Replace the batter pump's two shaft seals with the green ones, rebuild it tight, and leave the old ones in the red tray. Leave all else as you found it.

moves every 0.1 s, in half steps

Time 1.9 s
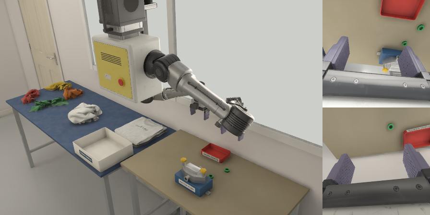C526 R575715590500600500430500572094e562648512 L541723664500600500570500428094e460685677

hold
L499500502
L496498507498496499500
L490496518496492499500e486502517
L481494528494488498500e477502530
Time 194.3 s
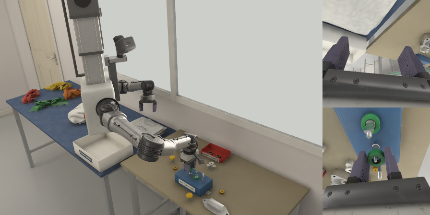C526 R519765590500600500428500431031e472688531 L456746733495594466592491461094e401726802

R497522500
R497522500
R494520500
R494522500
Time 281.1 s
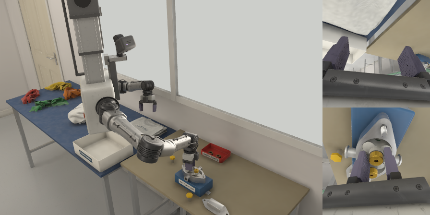C526 R520764590500600500530500595030e471689531 L456746733495594466592491461094e400725802

R500500500500384500500e503496503
R500500500500386500500
R500498500500386500500
R500500500500384500500
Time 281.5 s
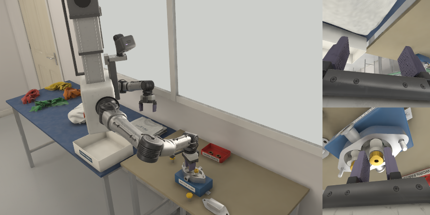C526 R520764590500600500451500587030e471689531 L456746733495594466592491461094e400725802

R500500500500384500500e503492500
R500500500500384500500
R500498500500386500500
R498500499500386500500
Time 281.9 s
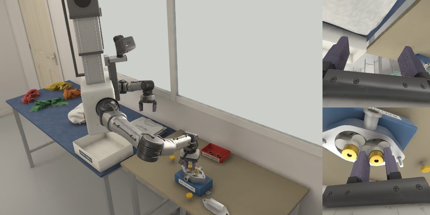C526 R520763590500600500403500524030e471688531 L456746733495594466592491461094e401726802

R500502500500384500500
R500500500500384500500e503494503
R500500500500392500483
R500500500500430500500
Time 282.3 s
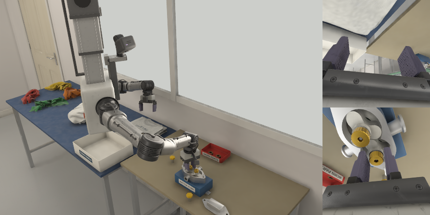C526 R520763590500600500410500456030e472687531 L456746733495594466592491461094e401725802

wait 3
R500500500500500500500
hold
hold
R500500500500546500500
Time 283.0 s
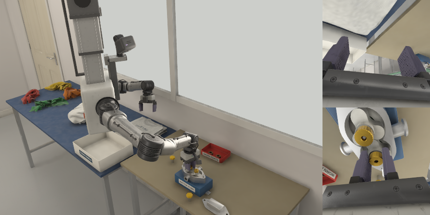C526 R520764590500600500416500445024e472687532 L456746733495594466592491461094e401725802

R500500500500590500500
R500500500500614500500
R500500500500614500500e500500500
R500500500500616500500
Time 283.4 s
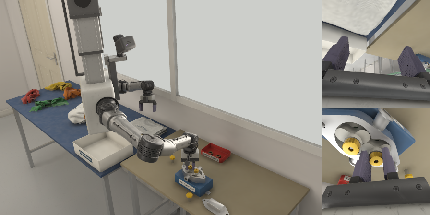C526 R520764590500600500401500513024e471688531 L456746733495594466592491461094e401725802

R500500500500616500500
R500500500500616500500
R500500500500614500500e502498501
R500500500500614500500
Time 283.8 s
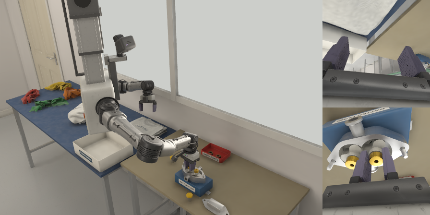C526 R520764590500600500434500575024e471689531 L456746733495594466592491461094e401725802

R500500500500616500500
R500500500500616500500
R500500500500616500500
R500500500500616500500e502500501
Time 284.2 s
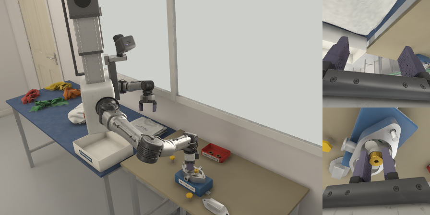C526 R520764591500600500519500598024e471690531 L456746733495594466592491461094e400725802

R500500500500614500500
R501500498500614500500
R501500498500616500500
R501500498500616500500e502500501
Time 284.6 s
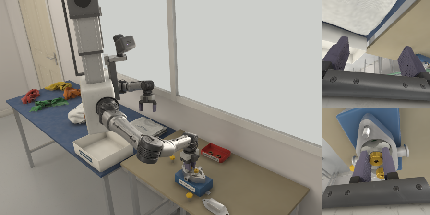C526 R520764591500600500585500553024e471690531 L456746733495594466592491461094e400725802

R501500498500616500500
R500500500500616500500
R499500502500608500500
R500500500500572500500
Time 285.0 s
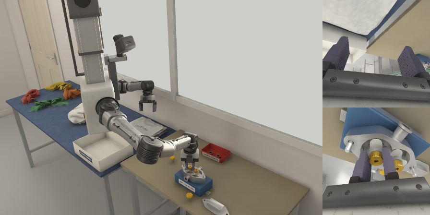C526 R520764590500600500599500486025e471691531 L456746733495594466592491461094e401725802

R500500500500532500500
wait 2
R500500500500500500510
R500498500500500500506
hold
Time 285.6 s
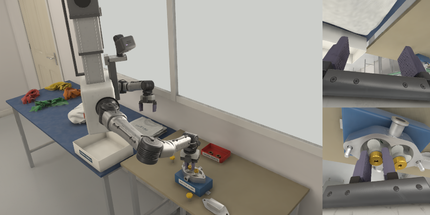C526 R520764590500600500593500464023e471691531 L456746733495594466592491461094e401725802

hold
hold
hold
hold
hold
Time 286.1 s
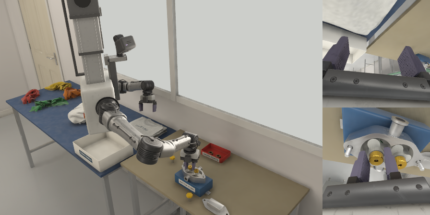C526 R520764590500600500593500464029e470691531 L456746733495594466592491461094e401725802

R500500500500466500500
R500500500500434500500e503494503
R500502500500418500500
R500500500500422500483
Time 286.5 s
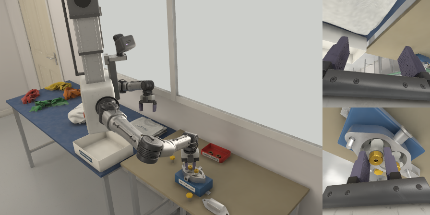C526 R520764590500600500600500507029e471690531 L456746733495594466592491461094e400724802

R498502499500450500500
R500500500500480500500
hold
hold
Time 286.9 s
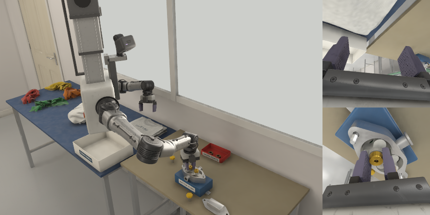C526 R520764590500600500597500523024e471690531 L456746733495594466592491461094e400725802

hold
hold
hold
R500500500500516500500
R500500500500530500500
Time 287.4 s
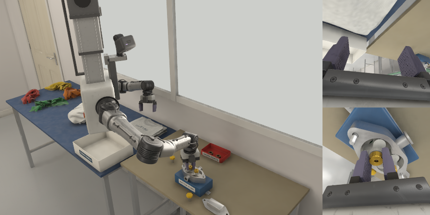C526 R520764590500600500599500516024e471690531 L456746733495594466592491461094e400725802

R500500500500538500500
R500500500500540500500
R500500500500542500500
R500500500500488500500
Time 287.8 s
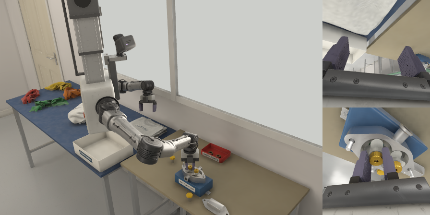C526 R520764591500600500600500492024e471691531 L456746733495594466592491461094e400725802

hold
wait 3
R500500500500498500510
R500500500500498500506
hold
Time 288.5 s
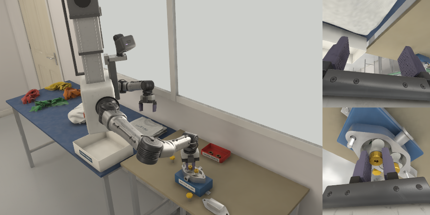C526 R520764590500600500600500506023e470691531 L456746733495594466592491461094e400725802

hold
hold
hold
hold
hold
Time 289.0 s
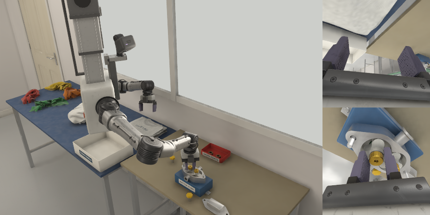C526 R520764590500600500600500506029e470691531 L456746733495594466592491461094e400725802

R500500500500500500483
hold
hold
hold
hold
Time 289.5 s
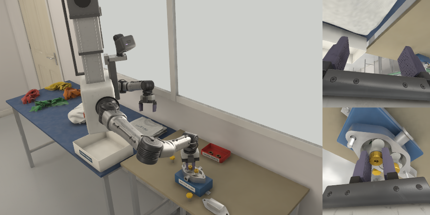C526 R520764590500600500600500506023e470691531 L456746733495594466592491461094e400725802

R500500500500504500500
R500500500500524500500
R500500500500546500500
R500500500500560500500
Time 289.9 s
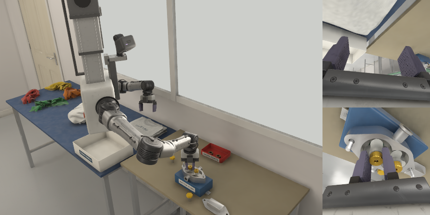C526 R520764591500600500599500487024e470691531 L456746733495594466592491461094e400725802

R500500500500558500500
R500500500500538500500
hold
hold
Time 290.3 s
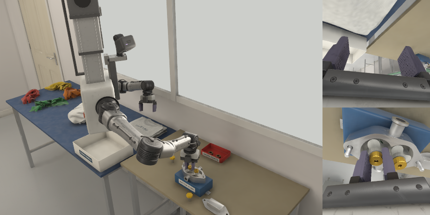C526 R520764591500600500594500465024e470692531 L456746733495594466592491461094e400725802

hold
R500500500500500500510
R500500500500500500506
hold
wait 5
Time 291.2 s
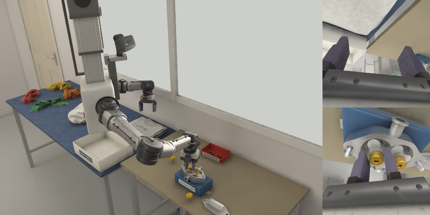C526 R520764591500600500594500465029e470692531 L456746733495594466592491461094e400725802

R500482500
R500462497501496498500
R506442490501474498500e489476491
R512436476500448500529
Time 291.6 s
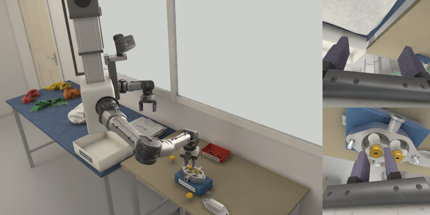C526 R520757590501600500596500472029e469689530 L456746733495594466592491461094e400724802

R520456464500418500500
R523484457500398500500
R525502455500386500500
R525508455500384500500
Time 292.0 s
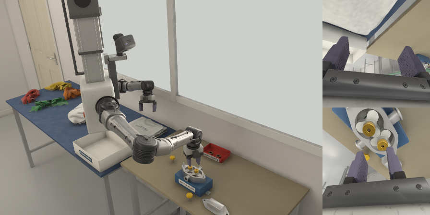C526 R524752582500600501593499537043e466687527 L456746733495594466592491461094e400724802

R526512454500384500500
R527512452498384499500e495498496
R526510454498384499500e497496497
R526510454498384499500e498498499
